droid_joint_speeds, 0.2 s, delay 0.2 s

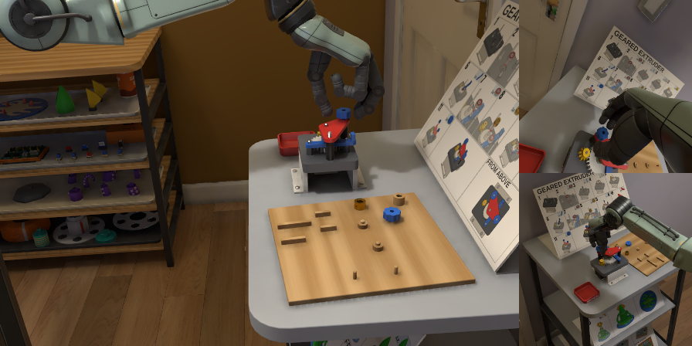R joints 4 -1 101 -15 -66 25, 571 -62 125, 0 0 -100, 89 -45 0, 35, tips 20 29 148, 31 83 150, 8 83 149, -13 48 80. Torso joints 825. Camera 193 -927 483, 22 86 -45, 96 -28 -7

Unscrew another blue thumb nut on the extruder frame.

[-0.29, 0.25, -0.28, -0.60, -0.69, 1.37, 0.70, 0.000, 0.000, 0.000, 0.000, 0.000, 0.000, 0.000, 0.000, 0.000, 0.000, 0.000, 0.000, 0.000]
